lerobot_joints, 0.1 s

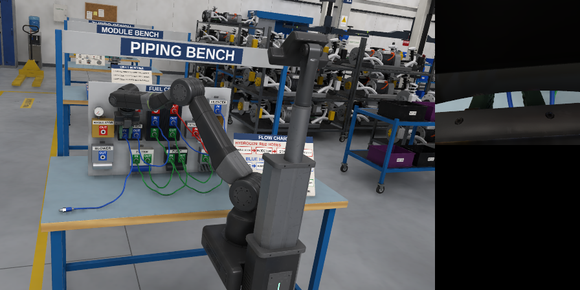R joints -39 52 45 -13 69 41, 689 364 227, 32 0 -95, 0 -100 0, 30. Torso joints 489. Base. Camera -1044 588 753, 89 -35 -30, -34 -94 11
{"j1.pos": -38.6, "j2.pos": 51.6, "j3.pos": 44.9, "j4.pos": -12.6, "j5.pos": 69.0, "j6.pos": 41.5, "grip.pos": 27, "t1.pos": 489.4, "forward.pos": 0.0, "left.pos": 0.0, "turn_left.pos": 0.0}

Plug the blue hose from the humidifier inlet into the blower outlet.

{"j1.pos": -39.1, "j2.pos": 50.4, "j3.pos": 45.0, "j4.pos": -12.4, "j5.pos": 70.0, "j6.pos": 40.7, "grip.pos": 27, "t1.pos": 489.5, "forward.pos": 0.0, "left.pos": 0.0, "turn_left.pos": 0.0}
